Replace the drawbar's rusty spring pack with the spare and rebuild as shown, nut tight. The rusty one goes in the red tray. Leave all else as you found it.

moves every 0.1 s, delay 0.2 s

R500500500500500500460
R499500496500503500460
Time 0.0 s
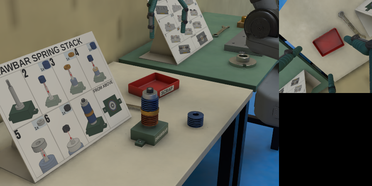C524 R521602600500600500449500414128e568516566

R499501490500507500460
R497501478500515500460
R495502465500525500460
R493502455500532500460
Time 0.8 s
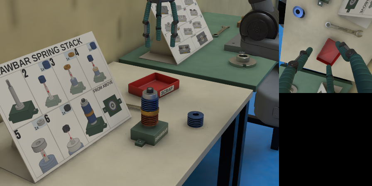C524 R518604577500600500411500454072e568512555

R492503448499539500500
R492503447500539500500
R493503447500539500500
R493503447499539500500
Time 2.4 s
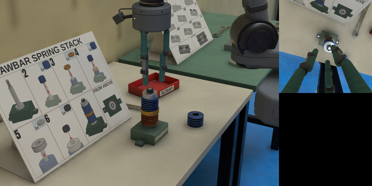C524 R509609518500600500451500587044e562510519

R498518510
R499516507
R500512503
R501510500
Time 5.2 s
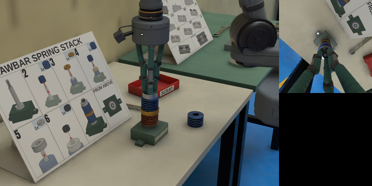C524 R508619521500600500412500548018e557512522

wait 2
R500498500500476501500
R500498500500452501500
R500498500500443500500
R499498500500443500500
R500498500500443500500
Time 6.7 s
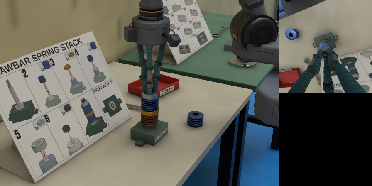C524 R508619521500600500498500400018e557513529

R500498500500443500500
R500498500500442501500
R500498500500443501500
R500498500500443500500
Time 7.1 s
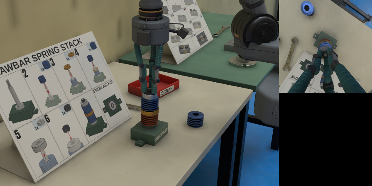C524 R508619521501600500574499433018e557513531

R500498500501443500500
R500498500501442501500
R500498500500442501500
R500498500500442500500
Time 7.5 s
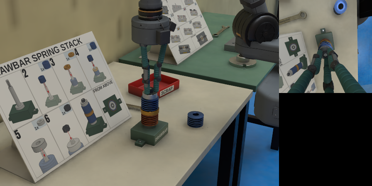C524 R508619521501600500599499512018e557514532

R500498500500447501511
R500498499500466501500
R500499500500486500500
R500501500
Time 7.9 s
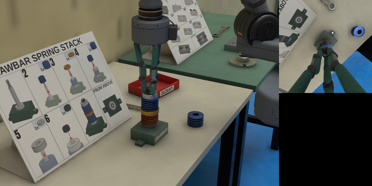C524 R508619521500600500557500582019e557514534

hold
hold
hold
hold
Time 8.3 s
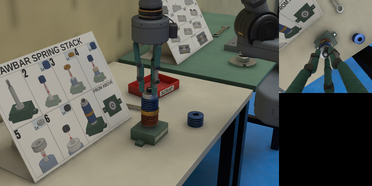C524 R508618521500600500547500588029e557515534

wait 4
R500501500
hold
hold
hold
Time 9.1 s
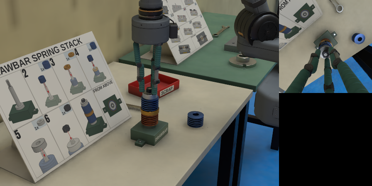C524 R508619521500600500547500588029e557515534

R500500500500523500500
R500500500500546500500
R500500500500556500500
R500500500500557500500
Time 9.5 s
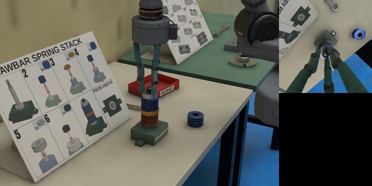C524 R508619521500600500566500575029e557514533

R500499500500556500500
R500500500500556500500
R500500500500556500500
R500500500499556500500
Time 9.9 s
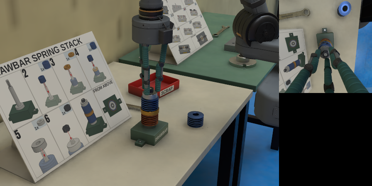C524 R508619521500600500600500502029e557514532

R500500500499556500500
R500500500500557499500
R500500500500556499500
R500500500500556500500
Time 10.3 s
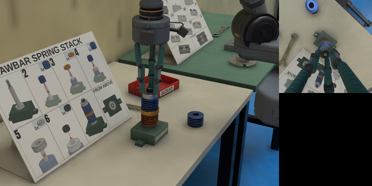C524 R508619521500600500568500427029e557513531

R500500500500556500500
R500500500500557500500
R500500500500556500500
R500500500500556500500
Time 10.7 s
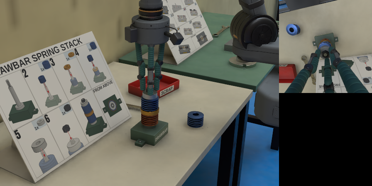C524 R508619521500600500491500400029e557513529

R500500500500556500500e500499498
R500500500500556500500
R500500500500556500500
R500500499500557500500
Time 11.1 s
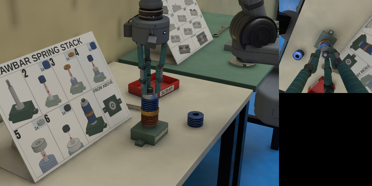C524 R508619521500600500420500440029e557512527

R500499499500556500500
R500500500500556500500
R500500501500556500500
R500500500500556500500
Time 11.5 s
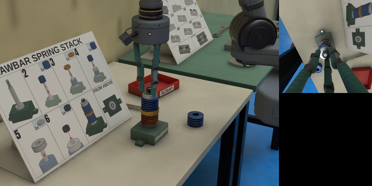C524 R508618521500600500402500520029e557512525

R500500500500556500500
R500500500500552500471
R500500500500533499500
R500500500500513499500
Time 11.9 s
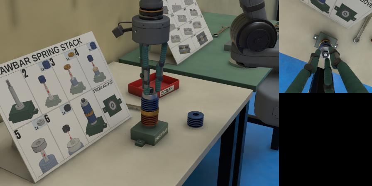C524 R508619521500600499449500586029e557511522

R500500501501500500500
R500500500501491501500
R500500500500472500500
R500500500500454500500
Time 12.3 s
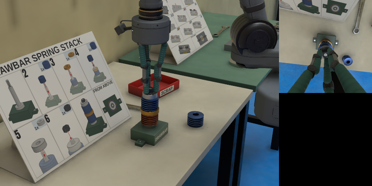C524 R508619521500600500465500594018e557511520

R500500500500446500500
R500500500500445500500
R500500500500445500500
R500500500500444500500
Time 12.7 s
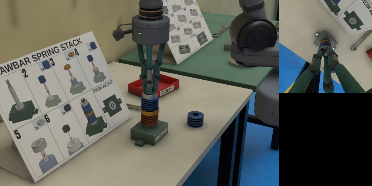C524 R508619521500600500415500552018e557511522

R500500500500444500500
R500500500500445501500
R500500500500445501500
R500500500500444500500
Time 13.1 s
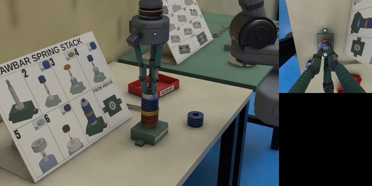C524 R508619521500600500404500472018e557512525

R500500500500444500500
R500500500500444500500
R500500500500445500500
R500500500500444500500
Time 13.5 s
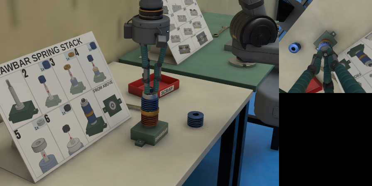C524 R508618521500600500456500410018e557512528

R500500500500444500500
R500500500500445501500
R500500500500445501500
R500500500500445500500
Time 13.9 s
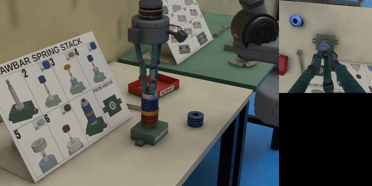C524 R508618521500600500537499407018e557513530

R500500500500445500500
R500500500500445501500
R500500500500444501500
R500500500500444501500
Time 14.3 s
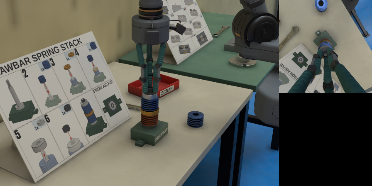C524 R508618521500600499593499464018e557513532

R500500500501444501500
R500500499501444501500
R500500500500444500500
R500500500500448500511
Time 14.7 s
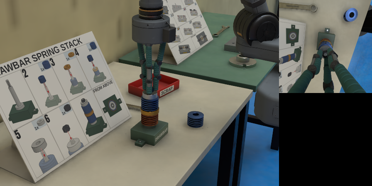C524 R508618521500600500590500544018e557514533

R500500500500467500500
R500500500500486500500
hold
hold
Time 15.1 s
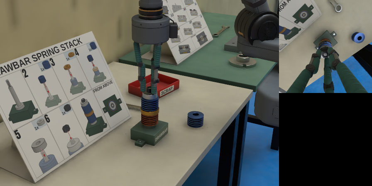C524 R508618521501600500548500588028e557514534

hold
hold
R500500500500523500500
R500500500500546500500
R500500499500555500500
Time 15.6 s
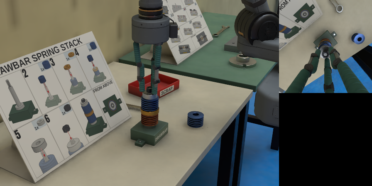C524 R508618521500600500550500587029e557514534

R500500500500556500500
R500500500500556500500
R500500500500556500500
R500500500500556500500
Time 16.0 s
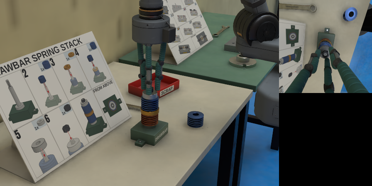C524 R508618521500600500597500523029e558514533

R500500500500556500500
R500500500500555500500
R500500500499556499500
R500500500499556499500
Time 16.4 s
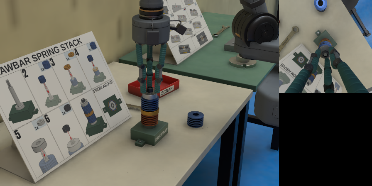C524 R508618521500600500583500444029e558513531

R500500500500555500500
R500500500500555500500
R500500500500555500500
R500500500500556500500
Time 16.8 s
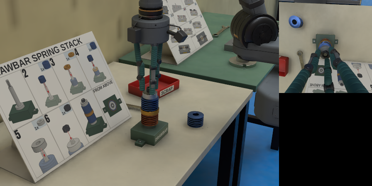C524 R508618521500600500514500401029e557513530

R500500500500556500500e501500498
R500500500500555500500
R500500501500556500500
R500500500500556500500
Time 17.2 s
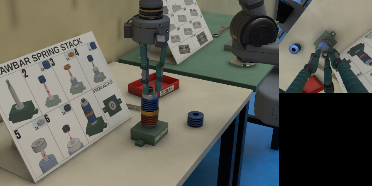C524 R508618521500600500437500423029e557512528

R500500499500556500500
R500500500500556500500
R500500500500556500500
R500500500500556500500
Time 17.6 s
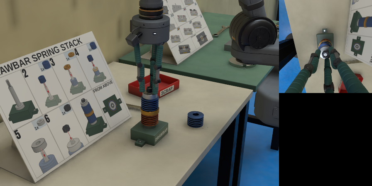C524 R508618521500600500400500495029e557512526

R500500500500556499500
R500500500500555499500
R500500500500552500471
R500500500500534500500
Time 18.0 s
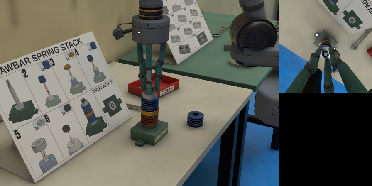C524 R508618521500600499429501571029e557511523

R500500500500513500500
R500500500501499500500
R500500500501491500500
R500500500500473500500
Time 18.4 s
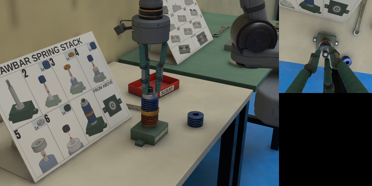C524 R508618521500600499463501593028e557511521

R500500500500455500500
R500499500500446500500
R500499500500445500500
R500499500500444500500
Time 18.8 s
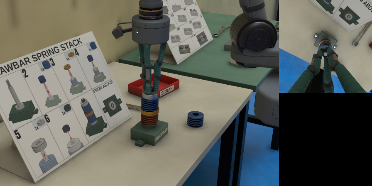C524 R508618521500600500424500565018e557511522

R500499500500445500500
R500499500500445500500
R500499500500445500500
R500499500500445500500
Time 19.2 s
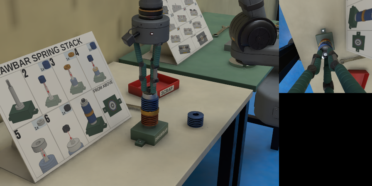C524 R508618521500600500401500488018e557512525

R500499500500445501500
R500499500500445501500
R500499500500445500500
R500499500500445500500
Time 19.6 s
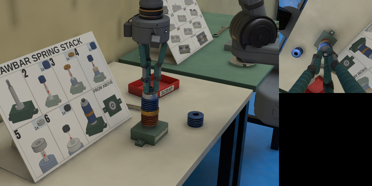C524 R508618521500600500441500419018e558512527

R500499500500445500500
R500499500500445500500
R500499500500445500500
R500499500500445500500
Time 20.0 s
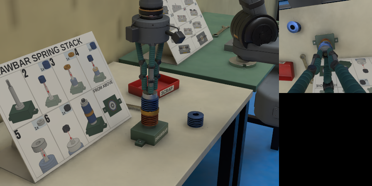C524 R508618521500600500519500402018e557513530

R500499500500445501500
R500499500500445501500
R500499500500445500500
R500499500501445500500
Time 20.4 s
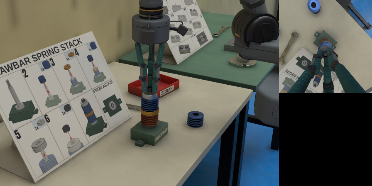C524 R508618521500600500585500447018e558513532

R500499500500445501500
R500499500500446501500
R500499500500445501500
R500499499500444500500
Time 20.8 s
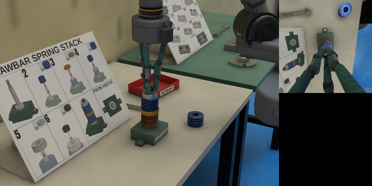C524 R508618521500600499597500525018e558514533

R500499499501448501511
R500499500500466501500
R500500500500487500500
R500501500500497500500
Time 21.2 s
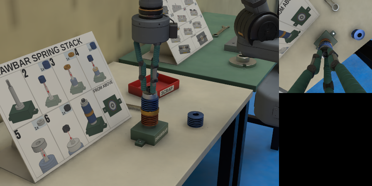C524 R508618521500600500552500586022e558514534

hold
hold
hold
R500500500500524500500
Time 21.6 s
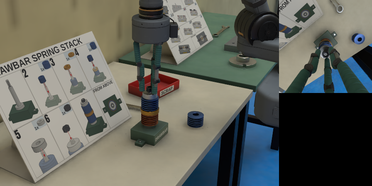C524 R508618521500600500546500589029e558514534

R500500500500547500500
R500500500500556500500
R500500500500556499500
R500500500499556499500
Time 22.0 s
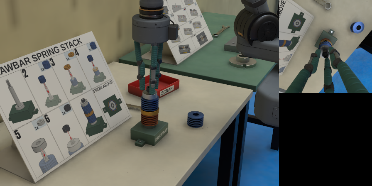C524 R508618521500600500580500560029e558514533

R500500500499557500500
R500500500500557500500
R500500500500557500500
R500500500500556500500
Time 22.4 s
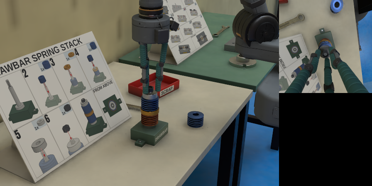C524 R508618521500600499598500480029e558514532

R500500500500556500500
R500500500500556499500
R500500500500556499500
R500500500500556500500
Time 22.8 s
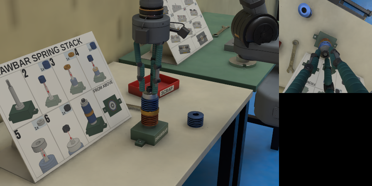C524 R508618521500600500551500414029e558513531

R500500500500556500500
R500500500500556500500
R500500500500556500500e501499499
R500500500500556500500
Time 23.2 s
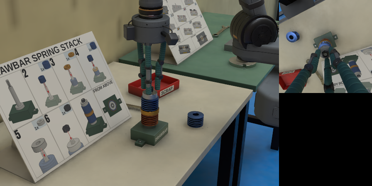C524 R508618521500600500470500405029e557512529

R500499501500557500500
R500500500500557500500
R500500499500556500500
R500500500500556500500
